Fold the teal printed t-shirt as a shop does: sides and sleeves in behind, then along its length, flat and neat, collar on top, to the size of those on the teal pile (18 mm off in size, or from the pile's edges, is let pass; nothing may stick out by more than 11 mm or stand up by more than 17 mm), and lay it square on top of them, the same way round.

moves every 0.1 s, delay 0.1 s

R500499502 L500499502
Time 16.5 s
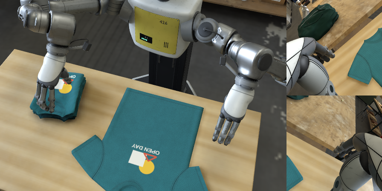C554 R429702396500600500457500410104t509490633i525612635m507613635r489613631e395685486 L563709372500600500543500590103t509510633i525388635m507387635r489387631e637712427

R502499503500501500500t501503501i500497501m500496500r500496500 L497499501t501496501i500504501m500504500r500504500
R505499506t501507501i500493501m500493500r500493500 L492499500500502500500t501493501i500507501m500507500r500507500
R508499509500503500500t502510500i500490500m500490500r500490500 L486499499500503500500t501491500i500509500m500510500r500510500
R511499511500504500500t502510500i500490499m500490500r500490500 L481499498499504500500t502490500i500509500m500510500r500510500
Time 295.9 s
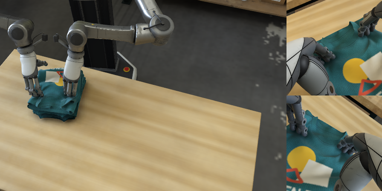C554 R390756456522596519493521403104t507474626i525627626m506625627r489628622e298685504 L419754452483594529512473595103t509510633i524390636m507388635r489390632e515714490

R500501499m500504500 L500501494502500500500
R500501498m499504500 L500501494
Rm499504499
R499501499502500499500m500505499r500501499 L500502497502500500500
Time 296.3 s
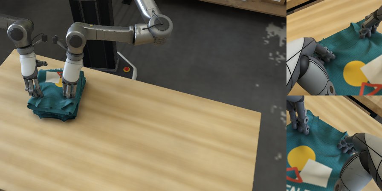C554 R390755456521596521493523403104t507474626i525627626m506625627r489628622e299684504 L419754450483594530512472595103t509510633i524390636m507389636r489390632e515713489

hold
Rm500505499
hold
Rm499506498
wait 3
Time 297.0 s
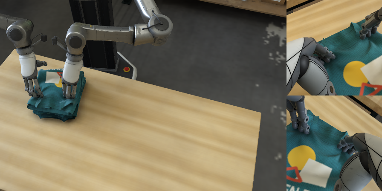C554 R390755456522595521493523403104t507474626i525627626m507628625r489629621e299684504 L419754450483594531512471595103t509510633i524390636m507389636r489391632e514713489

R500499500 L501500500
R500496500r500500501 L501498500
R500493499 L500495500
R500489500 L500491500500500500500
R500485501m500499501 L500488501
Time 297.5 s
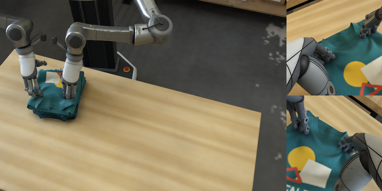C554 R390754455522595522493524403104t507474626i525627626m506632625r489629622e298682504 L419752450484593531512470595103t509510633i524390636m506385636r489389632e514712488

R500483502m500497501 L500485502499500500500
R500484503496500501500m501496501 L501485504495500500500
R501486505492500501500 L501487507491500501500
R500487507490500501500 L501489512488500502500
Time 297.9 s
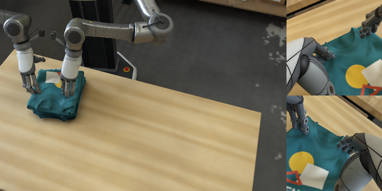C554 R390747456521596518493520402104t507474626i525627626m506628626r489629622e297679505 L419747450483595526512475596103t509510633i524390636m506384635r488388632e516710488

R500489508490500501500 L502491515487500502500
R500493509491499501500e496501503 L502493517489500501500
R500495509492499501500 L502495517491500501500
R499497508493500501500 L502497515492501501500
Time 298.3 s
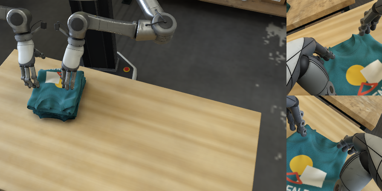C554 R389743458520598504493506400104t507474626i525627626m507628626r489629622e295680506 L420743456481598509512493599103t509510633i524390636m506384635r488388632e519713491

R499498507495500500500 L502498513493501501500
R500499506496500500500 L501499511496500500500
R500499505 L501499508497500500500
R500500503499500500500 L500499504
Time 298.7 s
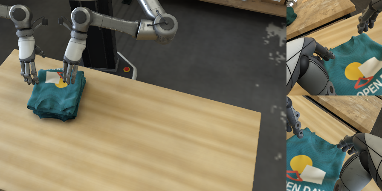C554 R389742460519598497493498400104t507474626i525627626m507628626r489629622e294682507 L421742460480598501513502599103t509510633i524390636m506384635r488388632e520715493

hold
hold
hold
hold
hold
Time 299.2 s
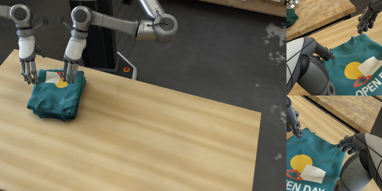C554 R389743461520598496493498400104t507474626i525627626m507628626r489629622e294682507 L421742460480598500513503599103t509510633i524390636m506384635r488388632e520715493

R501499501
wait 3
Lt502487501i502496498m500514501r500509501
Lt503477502i503509502m501517501r500517502
Lt504477501i504518503m501517501r499517502
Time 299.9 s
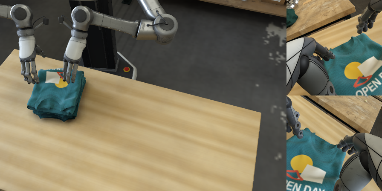C554 R389743461520598496493498400104t507474626i525627626m507628626r489629622e294682507 L421742460480598500513503599094t510502634i525391636m506392636r488394632e520715493

Lt503480499i502518503m501514501r500517500
Li500511501m500513501r500517499
Lm500512500r500516499
Li500502500m500512500r500513499
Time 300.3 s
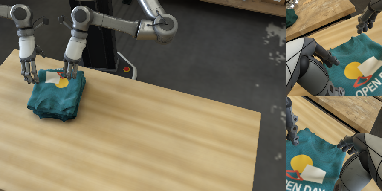C554 R389743461520598496493498400104t507474626i525627626m507628626r489629622e294682507 L421742460480598500513503599048t514478634i527415640m507411637r488418633e520715493

Lm500512499r501512498
Lm499512499
Lm499512498
hold
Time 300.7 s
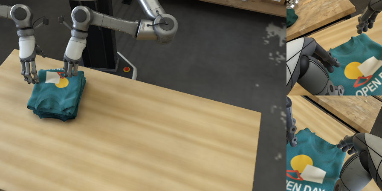C554 R389743461520598496493498400104t507474626i525627626m507628626r489629622e294682507 L421742460480598500513503599038t514477634i527418640m507427636r489432631e520715493

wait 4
L500500501
hold
hold
hold
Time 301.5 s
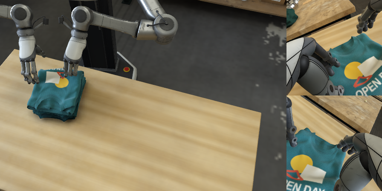C554 R389743461520598496493498400104t507474626i525627626m507628626r489629622e294682507 L421743460480598500513503599035t514477634i527418640m506433635r489432631e520715493

Rt500502501i501494504m500492505r500491506
Rt501512506i502484506m500488505r499484506
Rt502515506i504483505m501488504r499484505
Rt503519506i504483504m501490504r499483504
Rt503524505i502488503m501491504r500484503
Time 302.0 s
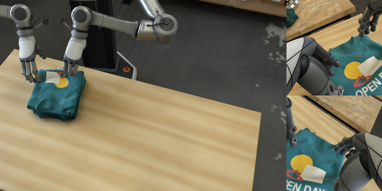C554 R389743461520598496493498400104t508487632i528611632m507615631r488612629e294682507 L421743460480598500513503599035t514477634i527418640m506433635r489432631e520715493

Ri500490503m500490504r500485502
Rt502512502i499490503m500489503r500486501
Rt502511500i499489502m500488502r500487501
Rt502512499i499488502m500488502r500488501
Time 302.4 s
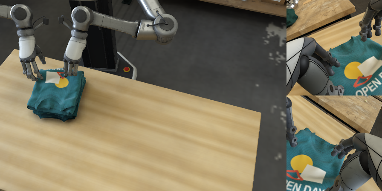C554 R389743461520598496493498400074t512509636i529596636m508602636r488592632e294682507 L421743460480598500513503599035t514477634i527418640m506433635r489432631e520715493

Rt502512498i498487501m500487501r500489501
Ri498487500m499487500r501489500
Ri498486499m499487500r501488499
Ri498487499m499488500r501489499
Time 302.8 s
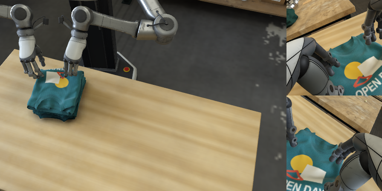C554 R389743461520598496493498400044t514522634i526579637m507585637r488577632e294682507 L421743460480598500513503599035t514477634i527418640m506433635r489432631e520715493

Ri499490499m500488499r500493499
Rm500488498
hold
hold
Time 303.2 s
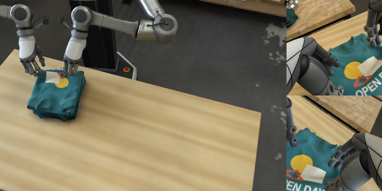C554 R389743461520598496493498400029t514523634i525567636m507569636r489568631e294682507 L421743460480598500513503599035t514477634i527418640m506433635r489432631e520715493

Li498492499
Li500495500
Li501498500
hold
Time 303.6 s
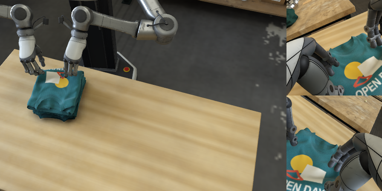C554 R389743461520598496493498400028t514523634i525567636m507567635r489568631e294682507 L421743460480598500513503599037t514477634i527415640m506433635r489432631e520715493

Li500502500
Li500503500
hold
Li500503499
hold
Li499504499
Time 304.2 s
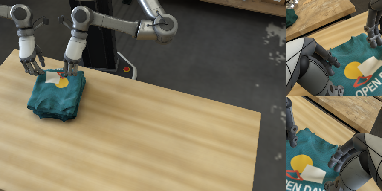C554 R389743461520598496493498400028t514523634i525567636m507567635r489568631e294682507 L421743460480598500513503599034t514477634i527420639m506433635r489432631e520715493

Li499508498
Li499508498
Li499496499m500507500r500507500
Li500510499m499515492r499515494
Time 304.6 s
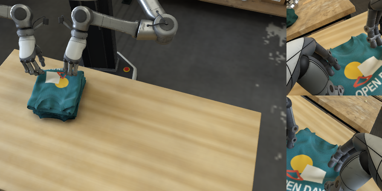C554 R389743461520598496493498400028t514523634i525567636m507567635r489568631e294682507 L421743460480598500513503599030t514477634i526426637m506434635r489434631e520715493

Li499516495m499515492r499515493
Li498517495m500514491r500514492
Li497515494m500510492r501512492
Li498513493m499507493r501509493
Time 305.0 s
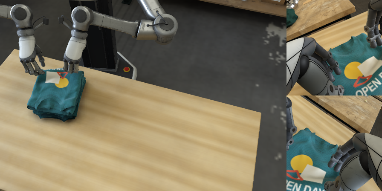C554 R389743461520598496493498400028t514523634i525567636m507567635r489568631e294682507 L421743460480598500513503599011t514477634i524445632m506454624r488454621e520715493

Lm499504494r500505494
Li499506495m500502495r500503495
Li499504496r500502496
Li499504496
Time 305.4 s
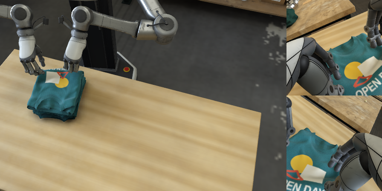C554 R389743461520598496493498400028t514523634i525567636m507567635r489568631e294682507 L421743460480598500513503599003t514477634i522456624m505458616r489460614e520715493

Li499503496
Li499503496
Li500502497
Ri500493500m500493500r500493500 Li500501498
Ri498484494m499485492r500485494
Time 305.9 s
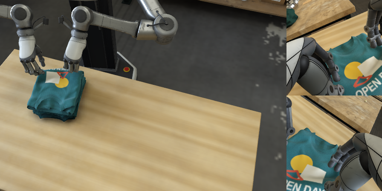C554 R389743461520598496493498400028t514523634i525567636m507567635r489567631e294682507 L421743460480598500513503599001t514477634i521460619m505458616r489460613e520715493

Ri498484494m499485492r500485493
Ri498489495m499486491r500486492
Ri499493495m499490492r500489492
Rr500492493
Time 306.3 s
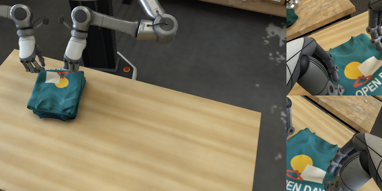C554 R389743461520598496493498400009t514523634i523549630m506548626r489548623e294682507 L421743460480598500513503599001t514477634i521460618m505458616r489460613e520715493

Ri499497496m500497494r500495494
Ri499497496m500498495r500497495
Ri499496496m500499496r500498495
Ri500496496m500499498
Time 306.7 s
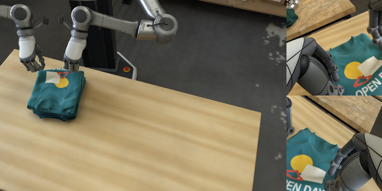C554 R389743461520598496493498400004t514523634i522544623m505542617r489541614e294682507 L421743460480598500513503599001t514477634i521460618m505458616r489460613e520715493

Ri499497496r500499499
Ri500498497
hold
hold
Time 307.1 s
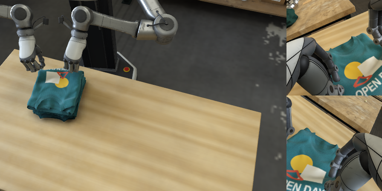C554 R389743461520598496493498400002t514523634i521539619m505542616r489540612e294682507 L421743460480598500513503599001t514477634i521460618m505458616r489460613e520715493

R500500502 L500500502
R500501503 L500500503
R500501504499500500500 L501501504e502499501
R500502504 L501502506e502500501
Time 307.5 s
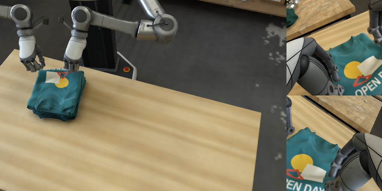C554 R389743461520598496493497400002t514523634i521539619m505542616r489540612e294683507 L421743461480598500513503599001t514477634i521460618m505458616r489460613e521715493

R500503505 L501503507499500500500e501503502
R501504506 L501504507e502506503
R501505507499500500500 L501505507e501506503
R500506507 L500506507499500501500e501507504
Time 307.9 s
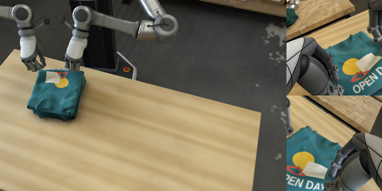C554 R389745463520598495493496400002t514523634i521539619m505542616r489540612e294685508 L421745464480598499513504599001t514477634i521460618m505458616r489460613e521717494

R500506505499500500500 L500506506e501506504
R501507504 L500507506499500500500e501505503
R501508503499500500500 L500508504
R500508502 L500507502
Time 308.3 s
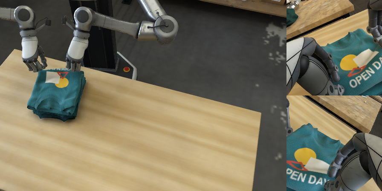C554 R389748465520598494493495400002t514523634i521539619m505542616r489540612e294688508 L421748466480598497513505599001t514477634i521460618m505458616r489460613e522719496

R500508501 L500508501
R500508501 L500508500
R500507501 L500507499
R500507500 L500507498
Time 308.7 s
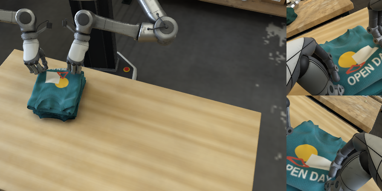C554 R389752465520598494493495400002t514523634i521539619m505542616r489540612e294691508 L421752465480598498513505599001t514477634i521460618m505458616r489460613e522722497

R500507499 L500507497
R500506499 L500506496
R500506500 L500506497
R500506501e503504499 L500507498
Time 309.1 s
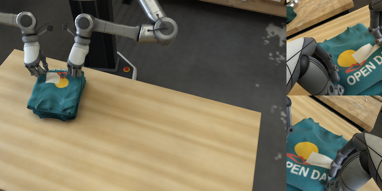C554 R389755464520598494493495400002t514523634i521539619m505542616r489540612e294693508 L421755463480598498513505599001t514477634i521460618m505458616r489460613e522723498

R500506501e502502499 L500506499
R500506501 L500505500
R500504501 L500504500
R500502501 L500503500
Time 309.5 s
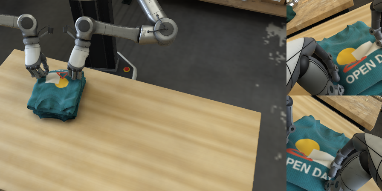C554 R389758464520598494493495400002t514523634i521539618m505541616r489540612e295695508 L421758463480598498513505599001t514477634i521460618m505458616r489460613e522724499

R500501501
hold
hold
Li501496505m500493508r500492508
Li502487509m501488510r500488509
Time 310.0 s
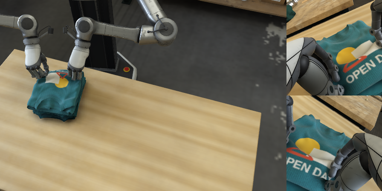C554 R389758464520598494493495400001t514523634i521539618m505541616r489540612e295695508 L421758463480598498513505599002t514477634i521460618m505458616r489460613e522725499

Li501486508m500487509r500487509
Li501485507m500486508r500486508
Li500485507m500485508r500486507
Li500484506m500485507r500485506
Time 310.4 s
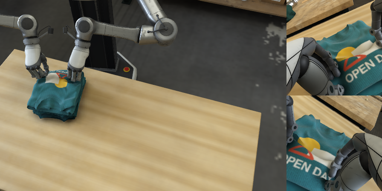C554 R389758464520598494493495400001t514523634i521539618m505541616r489540612e295695508 L421758463480598498513505599019t514477634i523443629m506441629r489442626e522725499

Li500484505m500484506r500484505
Li500483503m500484505r500484504
Li501483502m500483504r500484503
Li501483501m500483503r500483502
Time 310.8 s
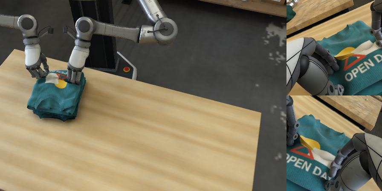C554 R389758464520598494493495400001t514523634i521539618m505541616r489540612e295695508 L421758463480598498513505599036t514476633i523421636m506425636r489424632e522725499

Li501483500m500483503r499483501
Li501483499m500483502r499483500
L500502500i501484498m500483502r499483499
Li501488498m500483501r499483498
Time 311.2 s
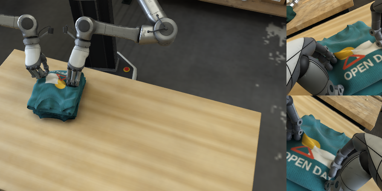C554 R389758464520598494493495400001t514523634i521539618m505541616r489540612e295695508 L421757463480598497513506599053t514476633i524399636m506412638r488403633e522725499

Li500491498m500482500r499483497
Ri501505505m500507507r500508507 Li500494499m500482500r499484496
Ri501513509m500512510r500512509 Li500495499m500482498r500488497
Ri501514508m500513509r500513509 Li500496499m500483497r500492498
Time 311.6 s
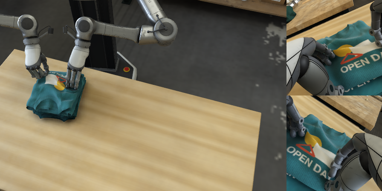C554 R389758464520598494493495400005t514523634i522543622m505545620r489544617e295695508 L421758463480598497513506599070t514477634i525387634m506394638r488383630e522725499

Ri500515507m500514508r500514508 Li500495499m500485496
Ri500515506m500514508r500514507 Lm500489497
Ri500515506m500515507r500515506 Li501495498
Ri500516505m500516506r500515505
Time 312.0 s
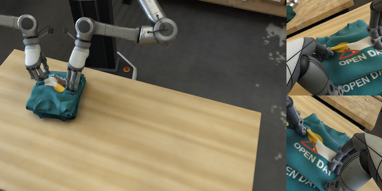C554 R389758464520598494493495400022t514523634i522561631m505562631r489563627e294695508 L421758463480598497513505599081t514477634i525381632m507378635r488377628e522725499

Ri501516504m500516505r500516504
Ri501517503m501516505r500516503
Ri501517502m501517504r500517502
Ri501517501m500517503r500517501
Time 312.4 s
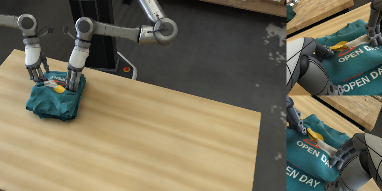C554 R389758464520598493493495400039t514522634i523579636m506576635r489583633e294695508 L421758463480598497513505599082t514477634i526380632m506377634r488377628e522725499

Ri501517500m500517503r500517500
Ri501517499m500517502r499517499
Ri501517498m500517501r499517497
Ri501514498m500517500r499517496
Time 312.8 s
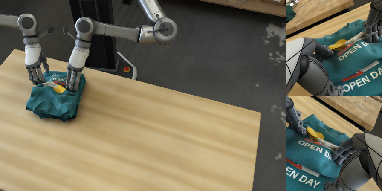C554 R389757464520598493493494400056t514522634i524598636m507591637r488605633e294695508 L421758463480598497513505599082t514477634i526380632m506376634r488377628e522725499

Ri501510498m499517499r500514496
Ri501508499m499517499r500509498
Ri501506499m499517498
Ri500505499m500516497
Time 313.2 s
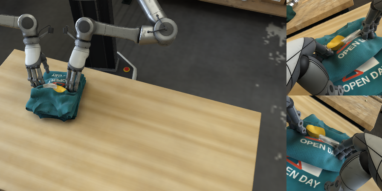C554 R389758464520598493493494400072t514522634i525612634m507609636r488622629e295695508 L421758463480598497513505599082t514477634i526380632m506376634r488377628e522725499

Ri500506498m500513498
R500501501500500500500i500506498
R500500501i501505498
hold
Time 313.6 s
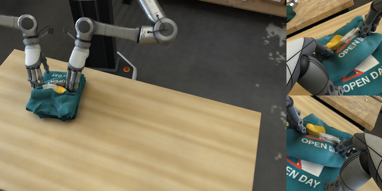C554 R389758464520598493493494400082t514523634i525619632m507622634r488623629e294695508 L421758463480598497513505599082t514477634i526380632m506376634r488377628e522725499

Ri500503499
Ri500501500
Ri500501500
hold
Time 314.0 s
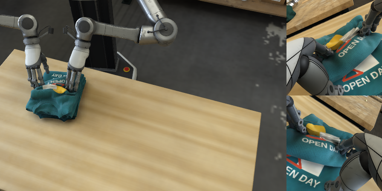C554 R389758464520598493493494400083t514523634i525621631m507623634r488623629e294695508 L421758463480598497513505599083t514477634i526380632m506376634r488377628e522725499

hold
Li500498499
hold
hold
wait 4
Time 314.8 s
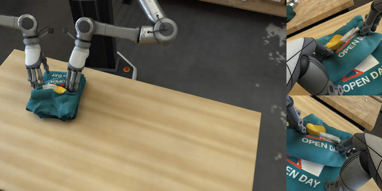C554 R389758464520598493493494400083t514522634i525621631m507623634r488623629e294695508 L421758463480598497513505599083t514477634i526380632m506376634r488377628e522725499

hold
hold
hold
hold
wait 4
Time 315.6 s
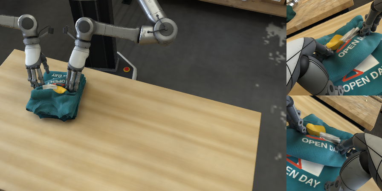C554 R389758464520598493493494400083t514523634i525621631m507623634r488623629e294695508 L421758463480598497513505599083t514477634i526380632m506376634r488377628e522725499

hold
hold
hold
hold
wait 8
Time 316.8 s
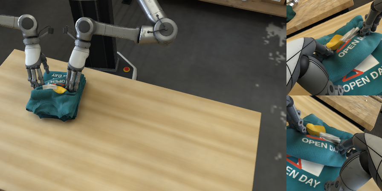C554 R389758464520598493493494400083t514523634i525621631m507623634r488623629e294695508 L421758463480598497513505599083t514477634i526380632m506376634r488377628e522725499

hold
hold
hold
hold
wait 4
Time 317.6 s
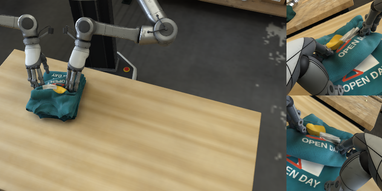C554 R389758464520598493493494400084t514522634i525621631m507623634r488623629e294695508 L421758463480598497513505599083t514477634i526380632m506376634r488377628e522725499

R500494500t500499500i499490504m500488501r501490503 L500494501t500501500i499509503m500513501r501509503
R500489501t500501500i499487504m500485501r501487503 L500489501t500499500i499512503m500516501r501513503
R500488501t500502500i500486503m500484501r501486502 L500487501t500498500i500513502m500516501r501514502
R500489501t501503500i500489500m500488500r500489500 L500488502t500497500i500508499m500511500r500511500
